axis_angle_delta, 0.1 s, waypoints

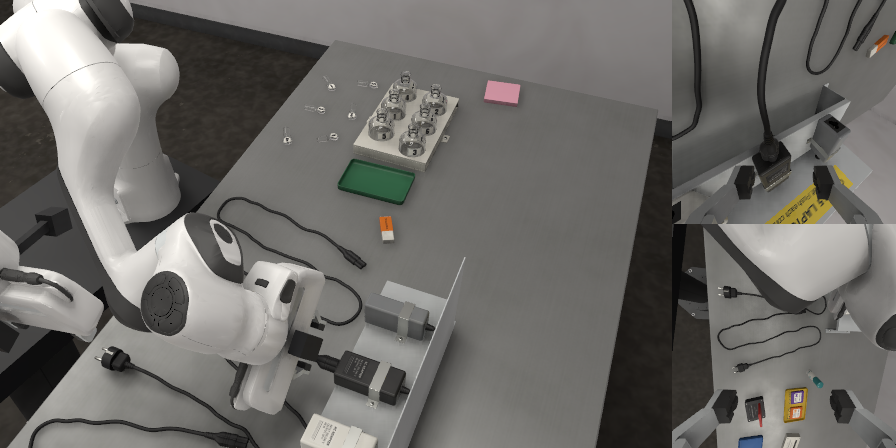R 530 -121 1190, 15 27 -95, 95 24 22, 80. L 693 123 982, 25 56 -79, -17 83 54, 50. Camera 1051 -301 1804, -40 56 -72, 82 57 -2

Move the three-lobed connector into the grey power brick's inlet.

right position: 0.0 -0.1 0.0
left position: 1.2 -0.6 -1.7; rotation: 0.88 0.42 0.22 11.7; gripper: 4.0
